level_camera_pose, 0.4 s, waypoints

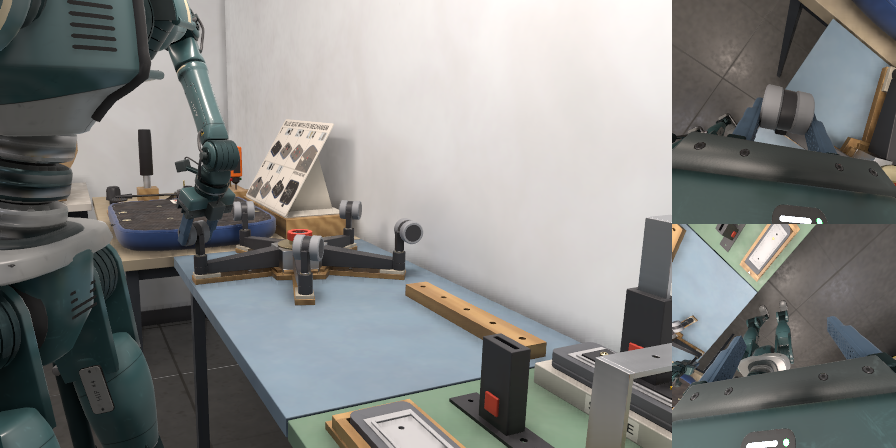R -70 -169 544, 0 100 0, -13 0 -99, 110. L -304 292 1291, -35 87 34, 69 0 72, 51. Base. Camera 391, 0 20 98, 100 -1 0
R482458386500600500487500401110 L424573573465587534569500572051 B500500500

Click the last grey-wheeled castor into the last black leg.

L424572573465587535569499572042
